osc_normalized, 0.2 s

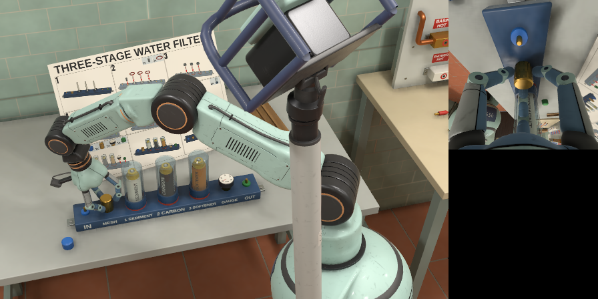R 559 112 63, -20 -21 -96, 22 -96 16, 36, tips 0 -26 146, 23 13 147, -22 13 147. Base. Camera -335 944 1266, 40 -64 -65, -85 -53 1

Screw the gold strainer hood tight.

[0.000, 0.000, 0.000, 0.000, 0.000, 0.000, 0.36, 0.000, -0.001, -0.001, -0.003, 0.003, -0.001, 0.000, 0.000, 0.000, 0.000, 0.000, 0.000]
